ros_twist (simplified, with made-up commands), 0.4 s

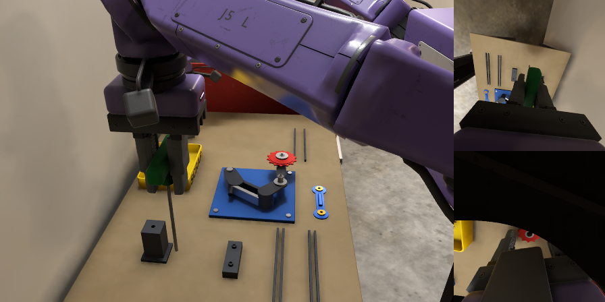R 569 -360 13, 0 0 -100, 34 -94 0, 64. L 543 192 232, 0 0 -100, 98 -18 0, 21. Base. Camera 479 593 506, -2 -86 -51, -100 4 -3

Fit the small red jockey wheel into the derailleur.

right_twist: {linear: {x: 0.000, y: 0.000, z: 0.001}, angular: {x: 0.00, y: 0.00, z: 0.00}}
right_gripper: {position: 0.024}
left_twist: {linear: {x: 0.000, y: 0.000, z: 0.000}, angular: {x: 0.00, y: 0.00, z: 0.00}}
left_gripper: {position: 0.000}
cmd_vel: {linear: {x: 0.000, y: 0.000}, angular: {z: 0.000}}
